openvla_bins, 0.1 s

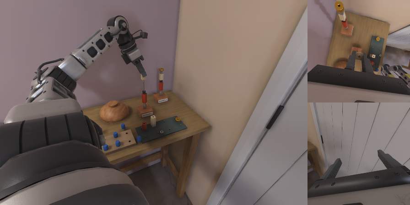R 460 195 -144, 56 -29 78, 79 -11 -61, 110. L -50 -136 620, 38 67 64, 40 50 -77, 18. Base. Head 55 33. Camera 465, 0 -84 -55

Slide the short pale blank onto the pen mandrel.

128 128 128 128 128 128 255 128 130 129 128 128 128 29 128 128 128 128 128
